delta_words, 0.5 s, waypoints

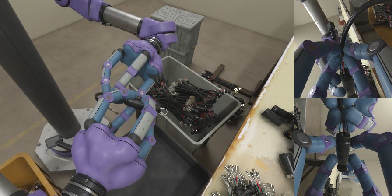R -20 304 232, 37 12 92, 67 -73 -18, 33, tips 0 -29 179, 28 1 178, 3 24 178, -25 -3 178. L -83 311 274, -50 10 -86, -41 85 34, 10, tips 0 15 177, 15 -1 177, 1 -15 178, -12 1 177. Camera 1195, 0 76 64, 100 0 0

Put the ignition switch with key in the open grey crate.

R left 2 up 1 tipaway 0 open 9t500495500i506500500m500505500r494500500 L left 1 tipaway 0 close 10t503483489i475512483m495522486r518489489
